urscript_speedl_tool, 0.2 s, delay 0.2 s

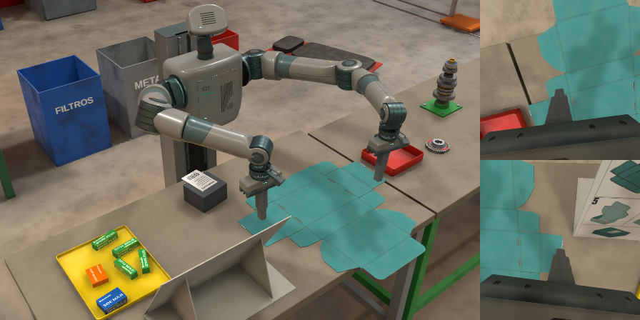R 63 1143 1319, 4 100 4, -85 5 -52, 0. L 484 1154 1532, -6 100 -3, -85 -6 -52, 0. Base. Camera 1266, 0 57 82, 100 1 0

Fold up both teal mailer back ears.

speedl(in_tool([0.001, -0.008, 0.004, 0.00, 0.00, 0.00]), a=5) # right
rq_move(255) # right
speedl(in_tool([0.000, -0.002, 0.000, 0.00, 0.00, 0.00]), a=5) # left
rq_move(254) # left
set_base([0.000, 0.000, 0.00])
